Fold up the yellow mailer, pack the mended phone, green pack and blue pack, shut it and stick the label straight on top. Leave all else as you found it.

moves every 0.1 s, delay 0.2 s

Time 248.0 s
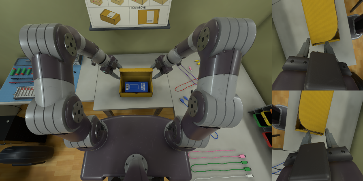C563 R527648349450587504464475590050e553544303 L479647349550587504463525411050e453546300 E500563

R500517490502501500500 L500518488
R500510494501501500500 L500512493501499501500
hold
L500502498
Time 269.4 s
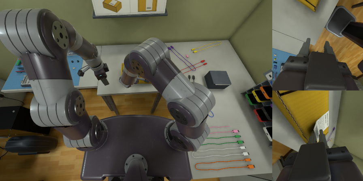C563 R507659364527567569500428570014e512557302 L457648341509600500532497405050e454536297 E500563

R503492480501500500500 L505500502500501500500
R507486475503500500500 L513501508501502501500
R521482479504500500500 L525502517501504501500
R543482491504500500500 L537503525501507502500
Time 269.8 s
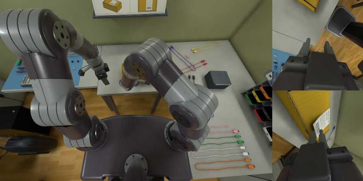C563 R508656356526566571500427568014e513554296 L459648342508600500531497405050e455537299 E500563

R558484501 L545505531502509502500
R563485504502501500500 L549506533502509502500
R562487506 L549506533502509501500
R561488508e541492497 L548505533502509501500
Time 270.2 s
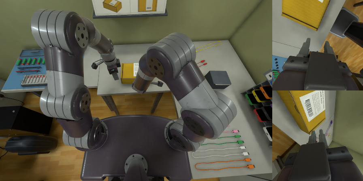C563 R529649355526563573500424565014e526547294 L476650354505600500520499402050e464543307 E500563

R561490510e540495496 L548505534502509501500e515513511
R559491511501501499500e537496497 L548505534502509501500
R550492509e529497499 L544510531502508502500
R537495506e520500498 L536517526502507501500e515520511
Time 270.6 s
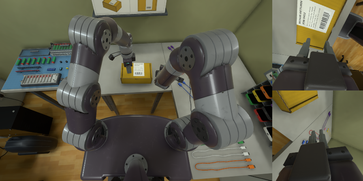C563 R554645360526563574501424565014e544543293 L496652369503600501507501400050e476553317 E500563

R523496504 L524520517501505500500e517526515
R509497501500500499500 L511519508e510521511
R501499499500500499500 L502516502499500500500e505515506
L499510500499500500500e502510506
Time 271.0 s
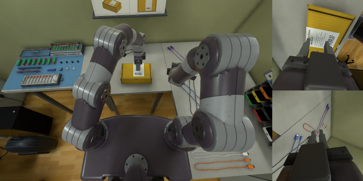C563 R564644362526563574501424565014e549544291 L507660376501600502500502400050e482562322 E500563

L499502497e501502501
L499494494502500499500e498491495
R500499500 L499491488501500499500e498486491
L499493479499500501500e501486489
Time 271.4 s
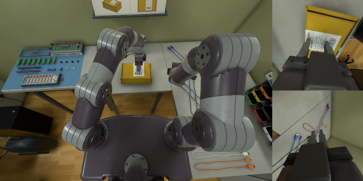C563 R564644362526562574500424565014e549544291 L507663376501600501500501400050e483566324 E500563

L500499478498500501500e502492493
L500504487e502499498
L499507495e501504502
L499507499
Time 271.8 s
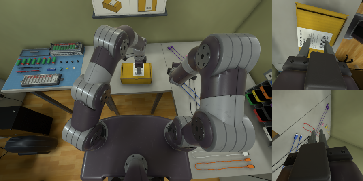C563 R565644362526562574500424564014e549544291 L507661369500600501500501400050e483560320 E500563

L499499499
L499487499
L488478499499498500500
L469476498500494500500
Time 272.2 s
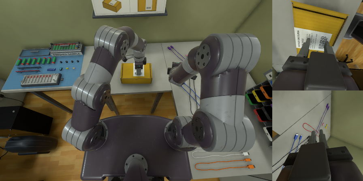C563 R565644362526562574500424564014e549544291 L507662369500600500500500400050e484561320 E500563

L452479496500491500500
L444482496500489500500
L442485496499489500500
L441485496499489501500
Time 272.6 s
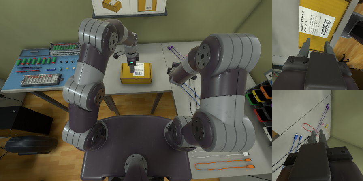C563 R565644362526562574500424564014e549544291 L490652368501600500511500401050e473551316 E500563

L443486496500489501500
L445486496500489501500
L453488496500491501500
L466491497500493501500
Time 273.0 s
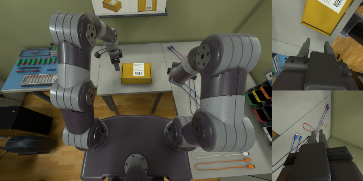C563 R565644362526562574500424564014e550544291 L466646367501600500527500404050e460545313 E500563

L479495498500496501500
hold
L498499499
hold
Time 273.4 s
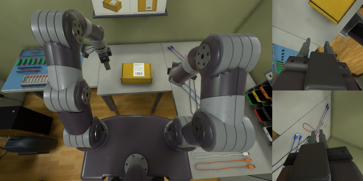C563 R565644362526562574500424564014e550544291 L456644366501600500534500406050e455544311 E500563

hold
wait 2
R499499499
hold
hold
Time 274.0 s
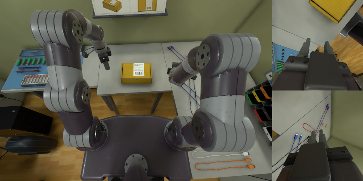C563 R564644362526562574500424564014e549544291 L456644366500600500534500406050e455544311 E500563

hold
hold
hold
hold
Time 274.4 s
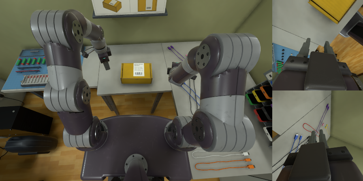C563 R564644362526562574500424564014e549544291 L456644366500600500534500406050e455544311 E500563

hold
hold
hold
hold
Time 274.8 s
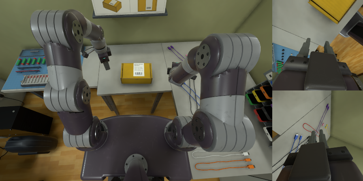C563 R564644362526562574500424564014e549544291 L456644366500600500534500406050e455544311 E500563

done
